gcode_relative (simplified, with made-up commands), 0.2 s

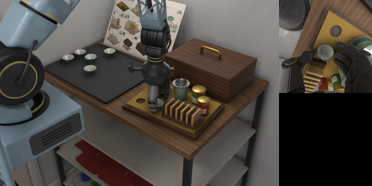R 589 35 60, 3 2 -100, 83 55 4, 64, tips 0 -44 176, 30 42 178, 0 43 178, -30 42 178. Base. Camera -198 -745 838, 56 62 -56, 73 -68 -3

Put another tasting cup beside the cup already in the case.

G91 G1 X0.3 Y0.3 Z9.4 A0.0 B0.0 C0.0 S64.1
